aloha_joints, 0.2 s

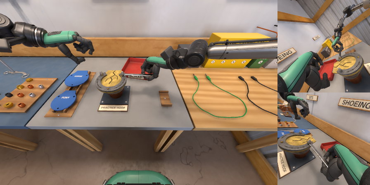R joints 133 49 -123 115 91 -22 43, 529 -27 102, -2 41 -91, 85 49 20, 0, tips 16 41 107, 19 50 108, 7 45 63, -10 43 56, -22 41 51. L joints 84 68 -58 93 139 -61 -58, 553 207 188, 17 -50 -85, -26 81 -53, 16, tips 17 -25 107, 17 -69 108, 6 -43 74, -10 -40 66, -21 -39 60. Torso joints 171. Base. Head 0 34. Camera 183 0 373, 68 0 -73, 0 -100 0
[1.468, 1.192, -1.005, 1.618, 2.419, -1.069, -1.013, 0.16, 0.017, -0.025, 0.107, 0.017, -0.069, 0.108, 0.006, -0.043, 0.074, -0.010, -0.040, 0.066, -0.021, -0.039, 0.060, 2.329, 0.856, -2.148, 2.009, 1.591, -0.385, 0.758, 0.00, 0.016, 0.041, 0.107, 0.019, 0.050, 0.108, 0.007, 0.045, 0.063, -0.010, 0.043, 0.056, -0.022, 0.041, 0.051, 0.171, 0.000, 0.000, 0.000, -0.001, 0.600]

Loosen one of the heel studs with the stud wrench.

[1.471, 1.192, -1.004, 1.618, 2.419, -1.070, -1.011, 0.17, 0.018, -0.025, 0.107, 0.017, -0.069, 0.108, 0.006, -0.043, 0.074, -0.010, -0.040, 0.066, -0.021, -0.039, 0.059, 2.122, 0.855, -1.932, 1.837, 2.000, -0.510, 0.163, 0.00, 0.018, 0.046, 0.104, 0.020, 0.046, 0.105, 0.006, 0.045, 0.063, -0.011, 0.043, 0.056, -0.022, 0.041, 0.052, 0.170, 0.000, 0.000, 0.000, -0.001, 0.600]
